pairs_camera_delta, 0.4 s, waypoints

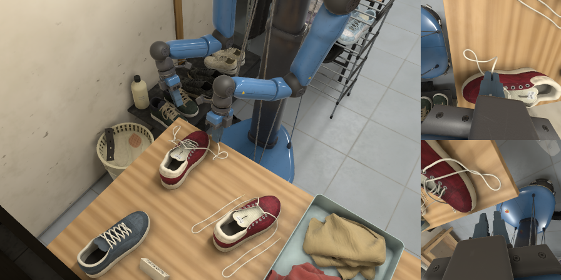R -132 -155 1491, 27 81 52, -47 -36 80, 13. L 24 -8 1361, -10 77 63, -68 41 -61, 2. Base. Camera 2039, 2 -59 -81

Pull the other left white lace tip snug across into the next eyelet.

R: position x=+2 y=-1 z=+4 rotation rx=-1.6 ry=-0.5 rz=-1.5 | L: position x=-51 y=+40 z=+2 rotation rx=-12.3 ry=-15.4 rz=-17.5 grip=-2 | base forward=+0 left=+0 turn_left=+0.0
